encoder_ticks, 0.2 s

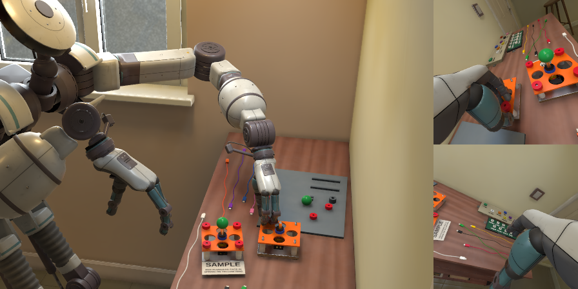R joints 83 65 -30 126 -112 98 -135, 618 -331 318, 0 0 -100, 100 0 0, 119, tips 21 -14 152, 30 130 154, 6 130 155. L joints 114 52 -102 101 88 -36 0, 766 145 72, 5 -7 -100, -65 76 -9, 28, tips 21 -34 153, 34 -82 155, 9 -83 155. Torso joints 465. Base. Camera 1216 -1279 1059, -35 82 -45, 92 40 1
2990,2792,1708,3480,768,3163,512,119,21,-14,152,30,130,154,6,130,155,3346,2639,887,3197,3048,1643,2046,28,21,-34,153,34,-82,155,9,-83,155,465,0,0,2048

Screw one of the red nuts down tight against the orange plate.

2989,2792,1707,3479,767,3162,512,119,21,-14,152,30,130,154,6,130,155,3367,2640,856,3251,2819,1626,2371,28,21,-34,153,34,-82,155,9,-82,155,466,0,0,2048
